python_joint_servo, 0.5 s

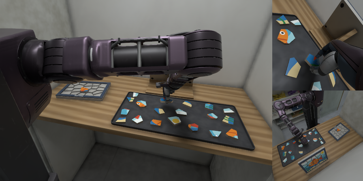R joints 54 104 -88 104 98 -18 -11, 346 -487 887, 2 -1 -100, 100 6 2, 16, tips 12 20 104, 13 58 105, 5 38 53, -9 35 47, -18 35 43. Torso joints 668. Base. Camera -299 -332 1307, 87 -1 -50, -1 -100 0
arm.servo_j([0.946, 1.824, -1.535, 1.807, 1.717, -0.319, -0.186])
arm.gripper.move(0.016)
arm.move_thumb(0.012, 0.020, 0.104)
arm.move_index(0.013, 0.058, 0.105)
arm.move_middle(0.005, 0.038, 0.053)
arm.move_ring(-0.009, 0.035, 0.047)
arm.move_little(-0.018, 0.035, 0.043)
torso.move(0.668)
base.move(0.000, 0.000, 0.000)

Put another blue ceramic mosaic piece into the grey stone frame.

arm.servo_j([0.924, 1.613, -1.381, 2.049, 1.117, -0.515, 0.381])
arm.gripper.move(0.000)
arm.move_thumb(0.013, 0.030, 0.102)
arm.move_index(0.014, 0.048, 0.103)
